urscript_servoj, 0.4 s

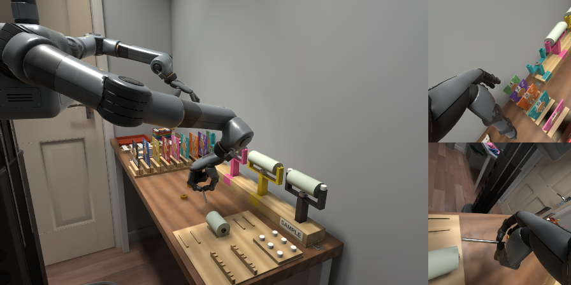R joints 56 48 -65 74 109 -92 -115, 521 -210 75, 0 0 -100, -84 55 0, 0, tips 17 37 107, 24 52 109, 6 44 64, -13 42 57. L joints 61 94 -68 106 -100 43 -152, 560 291 253, 0 0 -100, -99 12 0, 96, tips 17 13 122, 29 -106 123, 6 -107 125, -18 -107 121. Torso joints 739. Base. Camera 325 -981 476, 28 92 -29, 96 -28 2
servoj([0.9696, 0.8295, -1.1390, 1.2927, 1.8966, -1.5983, -1.9999]) # right
rq_move(255) # right
set_thumb([0.017, 0.037, 0.107]) # right
set_index([0.024, 0.052, 0.109]) # right
set_middle([0.006, 0.044, 0.064]) # right
set_ring([-0.013, 0.042, 0.057]) # right
servoj([1.0606, 1.6371, -1.1844, 1.8553, -1.7387, 0.7588, -2.6502]) # left
rq_move(0) # left
set_thumb([0.017, 0.013, 0.122]) # left
set_index([0.029, -0.106, 0.123]) # left
set_middle([0.006, -0.107, 0.125]) # left
set_ring([-0.018, -0.107, 0.121]) # left
set_torso([0.739])
set_base([0.000, 0.000, 0.0000])

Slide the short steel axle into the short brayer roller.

servoj([0.9767, 0.6501, -1.2337, 1.1205, 1.7810, -1.6334, -2.2626]) # right
set_thumb([0.019, 0.040, 0.106]) # right
set_index([0.024, 0.048, 0.106]) # right
servoj([1.0612, 1.6386, -1.1838, 1.8576, -1.7384, 0.7594, -2.6491]) # left
set_base([0.000, 0.000, 0.0001])
